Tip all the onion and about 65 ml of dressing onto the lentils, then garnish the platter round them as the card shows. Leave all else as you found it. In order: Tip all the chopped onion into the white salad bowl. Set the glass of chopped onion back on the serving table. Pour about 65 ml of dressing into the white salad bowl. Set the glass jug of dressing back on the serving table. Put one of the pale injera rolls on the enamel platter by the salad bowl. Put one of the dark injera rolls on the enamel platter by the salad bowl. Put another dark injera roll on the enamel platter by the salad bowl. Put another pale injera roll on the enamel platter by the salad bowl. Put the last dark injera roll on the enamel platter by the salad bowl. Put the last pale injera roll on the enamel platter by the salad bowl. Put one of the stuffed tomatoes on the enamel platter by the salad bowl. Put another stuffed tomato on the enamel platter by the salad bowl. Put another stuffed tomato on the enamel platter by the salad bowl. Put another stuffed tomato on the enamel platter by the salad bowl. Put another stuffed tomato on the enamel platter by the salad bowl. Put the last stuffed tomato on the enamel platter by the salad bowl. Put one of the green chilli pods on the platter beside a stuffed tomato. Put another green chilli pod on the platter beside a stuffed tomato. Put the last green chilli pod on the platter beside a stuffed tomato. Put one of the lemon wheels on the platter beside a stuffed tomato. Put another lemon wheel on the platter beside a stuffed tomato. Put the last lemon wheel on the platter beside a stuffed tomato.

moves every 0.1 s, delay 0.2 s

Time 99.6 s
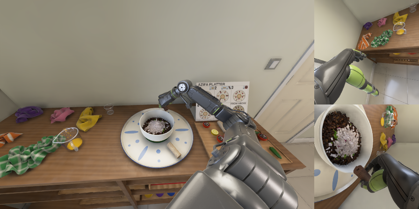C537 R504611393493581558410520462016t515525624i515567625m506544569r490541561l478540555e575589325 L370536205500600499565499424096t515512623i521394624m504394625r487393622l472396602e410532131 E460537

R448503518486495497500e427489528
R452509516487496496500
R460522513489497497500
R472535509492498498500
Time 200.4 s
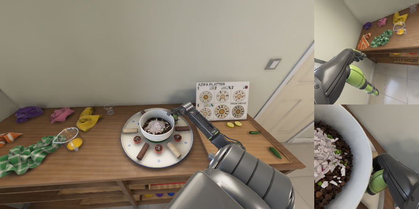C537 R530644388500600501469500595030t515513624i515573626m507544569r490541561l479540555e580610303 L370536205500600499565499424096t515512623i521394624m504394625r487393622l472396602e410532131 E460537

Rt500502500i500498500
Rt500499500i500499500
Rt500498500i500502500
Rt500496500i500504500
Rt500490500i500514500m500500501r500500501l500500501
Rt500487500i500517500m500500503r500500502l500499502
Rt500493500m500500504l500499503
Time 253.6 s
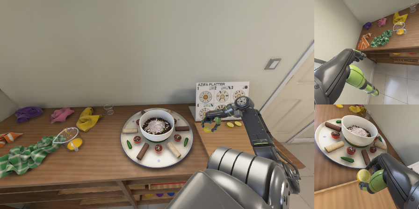C537 R568621348487597477412500548025t515518625i515573625m507544565r490541558l479540553e600601281 L370536205500600499565499424096t515512623i521394624m504394625r487393622l472396602e409532131 E460537

R457497481500481500500
R456498481500481501500
R456500481499481501500
R457501481499481501500
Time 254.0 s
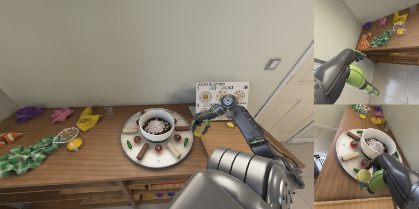C537 R550620339495597474402500521025t515518624i515573625m507544564r490542557l478541552e600599285 L370536205500600499565499424096t515512623i521394624m504394625r487393622l472396602e409533131 E460537

R457503481500481501500
R457505481500481501500
R457509481500481500500e494491526
R457512481500481501500
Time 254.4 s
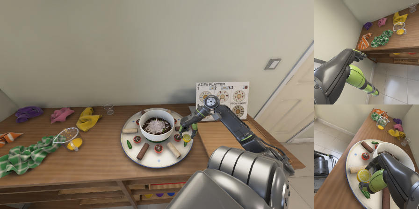C537 R534621332501596473400500496025t515518624i515573625m507544564r490542557l478541552e598597293 L370536205500600499565499424096t515512623i521394624m504394625r487393622l472396602e409533131 E460537

R457516481500481501500
R457519481500481501500
R457523481500482501500
R459526482500483501500
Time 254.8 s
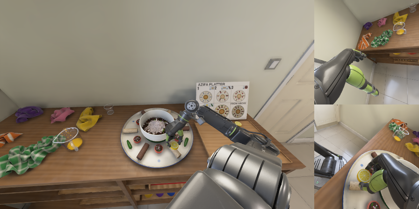C537 R514628322510596475407501464025t515518624i515573625m507544564r490542557l478541552e592594307 L370536205500600499565499424096t515512623i521394624m504394625r487393622l472396602e410532131 E460537

R469529487500487501500
R481530492501492501500
R492527496
R499521499500499501500
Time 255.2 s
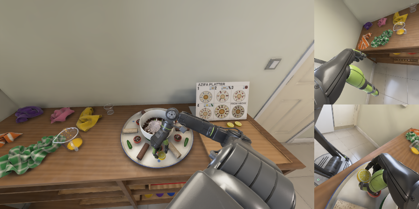C537 R502639316515596477415500447025t515518624i515573625m507544564r490542557l478541552e579603311 L371536205500600499565499424096t515512623i521394624m504394625r487393622l472396602e410532131 E460537

R501512501
hold
hold
hold
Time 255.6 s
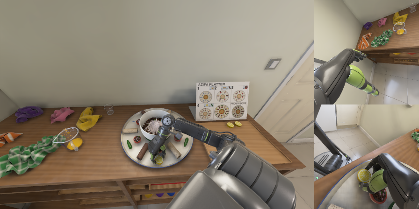C537 R500646316515596477416500445025t515518624i515573625m507544564r490542557l478541552e578605310 L370536205500600499565499424096t515512623i521394624m504394625r487393622l472396602e410532131 E460537

R501499500
Rt500506499i501494499
Rt500502500i500498500
Rt500499500i500501500
Rt500497500i500503500
Rt500495500i500505500
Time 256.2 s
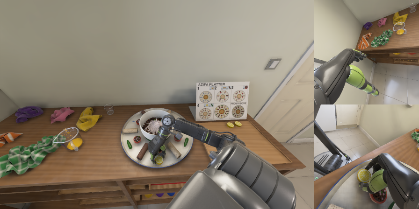C537 R501646316514596478416500445027t515517625i515574625m507544564r490542557l478541552e578605310 L370536205500600499565499424096t515512623i521394624m504394625r487393622l472396602e410532131 E460537

Rt500491500i500510500m500499504r500498503l500499503
Rt500493500m500499507r500497504
Rt500496500i500505500m500499507r500499506
Rm500500506r500500505l501498503
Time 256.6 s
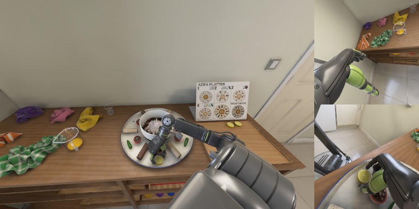C537 R501646316514596478416500445039t515509625i515584625m507543569r490540561l478540554e578605310 L370536205500600499565499424096t515512623i521394624m504394625r487393622l472396602e410532131 E460537

Rl501498503
R500498500r500500502l501499503
R500489500r500500502
R503480500500501500500r500500501l500500501
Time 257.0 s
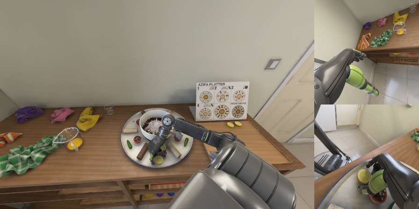C537 R500646316514596478416500445040t515509625i515584625m507543573r490540565l479538557e578605310 L370536205500600499565499424096t515512623i521394624m504394625r487393622l472396602e410532131 E460537

R516475502501506500500l500500501e519485497
R531476504501511500500e535478486
R540485505502515501500l500501501e538485471
R544494506502517501500e535494459 Le503497499
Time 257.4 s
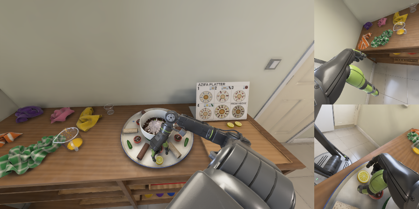C537 R507637317512597478412500453040t515509625i515584625m507543574r490540566l479538559e587599308 L371536205500600499565499424096t515512623i521394624m504394625r487393622l472396602e410533131 E460537

R546499506502518500500e530499452
R548499508502518500500e524501449
R548500509502518500500
R548500511502519499500
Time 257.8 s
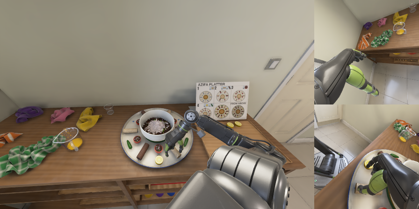C537 R528635320504598479402500480040t515509625i515584625m507543574r490540566l479539559e599598289 L370536205500600499565499424096t515512623i521394624m504394625r487393622l472396602e410532131 E460537

R547500513502519499500
R546499514502519499500
R545500516502519499500
R544500517503519498500
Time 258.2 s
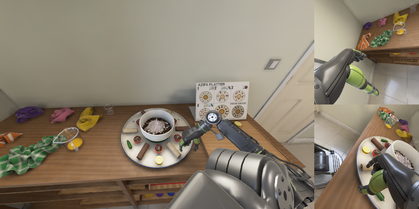C537 R546634325499598481400500505040t515509625i515584625m507543574r490540566l479539559e603599271 L370536205500600499565499424096t515512623i521394624m504394625r487393622l472396602e410532131 E460537

R544500517503519498500
R543499518502518499500
R542499519502518499500
R541499519502519498500
